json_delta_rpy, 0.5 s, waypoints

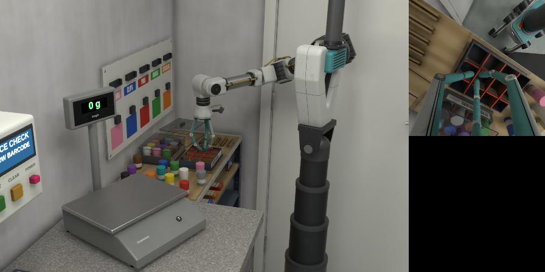R 553 -107 57, -1 -1 -100, -32 95 0, 13, tips 0 -15 200, 10 6 199, -11 6 199. Base. Camera -602 1605 878, 52 -78 -35, -83 -56 0

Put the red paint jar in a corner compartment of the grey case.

{"arm": {"position": {"x": -22.9, "y": 53.1, "z": 32.4}, "rotation": {"roll": 0.2, "pitch": 0.0, "yaw": 7.4}, "grip": 0.10, "thumb": {"thumb_x": 0.0, "thumb_y": -0.4, "thumb_z": -1.0}, "index": {"index_x": 3.5, "index_y": 1.8, "index_z": 0.0}, "middle": {"middle_x": -2.2, "middle_y": 1.9, "middle_z": 0.1}}, "base": {"forward": 0.1, "left": 0.1, "turn_left": 0.0}}
